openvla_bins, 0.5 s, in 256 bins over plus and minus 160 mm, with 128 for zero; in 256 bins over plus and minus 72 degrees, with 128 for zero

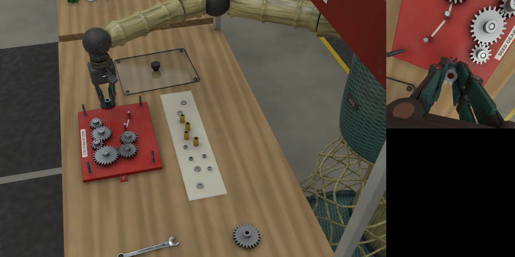R -296 -103 1514, 0 71 70, -94 24 -24, 19. Base. Camera 1090, 0 -71 -71

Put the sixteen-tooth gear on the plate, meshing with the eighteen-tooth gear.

174 168 94 128 128 129 26 128 128 128
